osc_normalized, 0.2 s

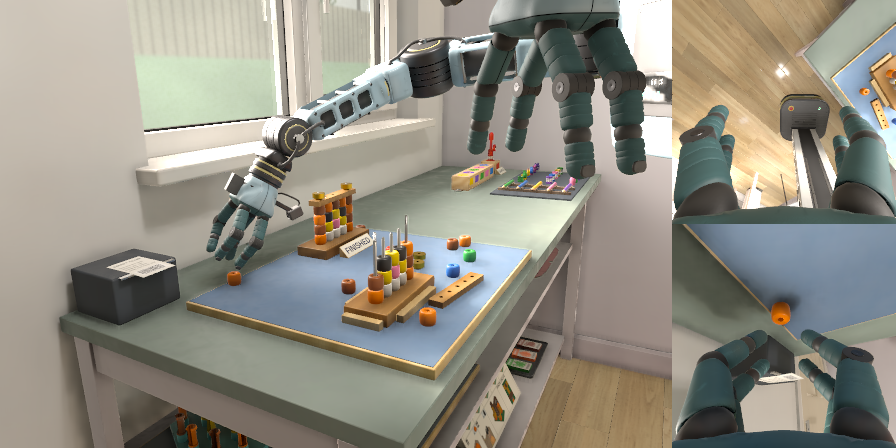R 684 -312 76, 54 15 -83, -26 97 1, 34, tips 19 -25 131, 19 25 131, -19 25 131, -19 -25 131. L 446 185 289, 0 0 -100, 0 -100 0, 112, tips 19 66 131, 19 -66 131, -19 -66 131, -19 66 131. Base. Camera 684 526 337, -21 -94 -26, -97 23 -4

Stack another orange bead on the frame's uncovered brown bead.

[0.005, -0.003, -0.001, 0.000, 0.000, 0.000, 0.39, 0.000, 0.000, 0.000, 0.000, 0.000, 0.000, 0.000, 0.000, 0.000, 0.000, 0.000, 0.000, 0.000, 0.000, 0.000, 0.000, 0.000, 0.000, -1.00, 0.000, 0.000, 0.000, 0.000, 0.000, 0.000, 0.000, 0.000, 0.000, 0.000, 0.000, 0.000, 0.000, 0.000, 0.000]
